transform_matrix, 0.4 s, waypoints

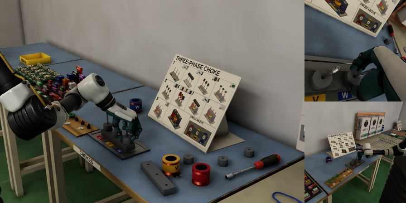R 342 -511 51, -2 -2 -100, 33 -94 1, 25, tips 15 27 124, 24 68 125, 6 67 125, -10 43 56, -22 42 51. Base. Camera -879 -887 663, 91 21 -35, 22 -98 -1
matrix: 0.944 0.331 -0.018 0.342 0.330 -0.944 -0.020 -0.511 -0.024 0.012 -1.000 0.051; gripper: 0.025; thumb: 0.015 0.027 0.124; index: 0.024 0.068 0.125; middle: 0.006 0.067 0.125; ring: -0.010 0.043 0.056; little: -0.022 0.042 0.051
base: 0.000 0.000 0.000

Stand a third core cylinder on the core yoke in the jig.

matrix: 0.944 0.331 -0.018 0.342 0.330 -0.944 -0.019 -0.512 -0.024 0.012 -1.000 0.050; gripper: 0.030; thumb: 0.015 0.024 0.124; index: 0.024 0.072 0.125; middle: 0.006 0.070 0.125; ring: -0.010 0.044 0.056; little: -0.021 0.042 0.051
